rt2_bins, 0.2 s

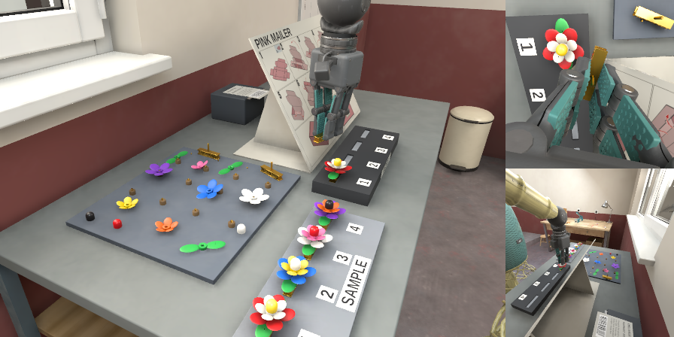R 556 -196 113, 1 1 -100, 79 -61 1, 12. Base. Camera 594 529 404, 13 -87 -48, -99 -16 1

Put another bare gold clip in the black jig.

0 105 110 120 129 128 156 235 128 128 128
